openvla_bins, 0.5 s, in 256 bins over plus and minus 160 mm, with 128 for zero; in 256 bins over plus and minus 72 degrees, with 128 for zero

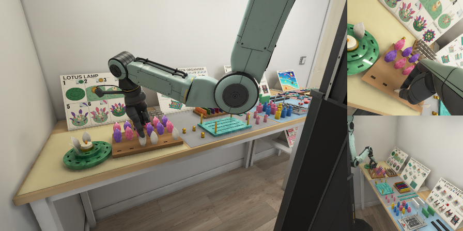R -126 68 635, 31 95 5, -17 0 98, 0, tips 19 44 149, 23 61 150, 8 53 84, -14 49 75. Base. Camera 357, -2 -93 -36

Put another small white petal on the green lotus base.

106 107 108 127 83 111 0 129 127 129 128 128 128 128 128 124 128 129 125 128 128 128
